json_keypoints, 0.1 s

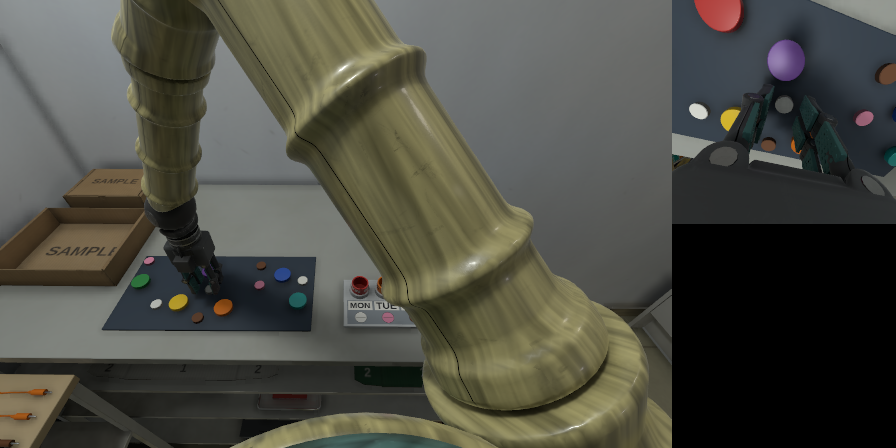R 664 64 43, 0 0 -100, -42 -91 0, 37. Base. Head -24 42. Camera 125 -35 639, 67 -31 -67, -41 -91 0
{"arm": {"points": [663.1, 64.1, 163.4, 675.8, 89.7, 43.4, 651.6, 37.8, 43.4]}, "base": [0.0, 0.0, 0.000], "head": [-0.426, 0.738]}

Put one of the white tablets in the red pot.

{"arm": {"points": [662.9, 64.3, 150.7, 675.6, 89.9, 30.7, 651.4, 38.1, 30.8]}, "base": [0.1, 0.0, 0.000], "head": [-0.423, 0.738]}
